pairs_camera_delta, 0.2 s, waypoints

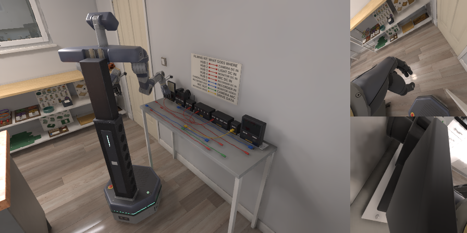R -67 -177 1925, 3 72 69, 46 61 -65, 0, tips 13 41 104, 18 59 108, 7 45 63, -10 42 56, -22 42 51. L -534 -217 1900, 26 88 41, 73 10 -68, 23, tips 15 -28 124, 23 -66 125, 6 -66 125, -10 -40 66, -21 -39 60. Base. Camera 835, -5 -87 -49

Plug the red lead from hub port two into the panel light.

R: position x=-4 y=+2 z=-3 rotation rx=+0.5 ry=-0.8 rz=-0.3 thumb thumb_x=+7 thumb_y=+20 thumb_z=-14 index index_x=+5 index_y=-24 index_z=-16 middle middle_x=+0 middle_y=-1 middle_z=+0 ring ring_x=+1 ring_y=-1 ring_z=+1 little little_x=+1 little_y=-1 little_z=+1 | L: position x=+2 y=+0 z=+2 rotation rx=+0.2 ry=-0.6 rz=+0.2 thumb thumb_x=+0 thumb_y=+0 thumb_z=+0 middle middle_x=+0 middle_y=+0 middle_z=+0 ring ring_x=+0 ring_y=+0 ring_z=+0 little little_x=+0 little_y=+0 little_z=+0 | base forward=+1 left=+0 turn_left=+0.0
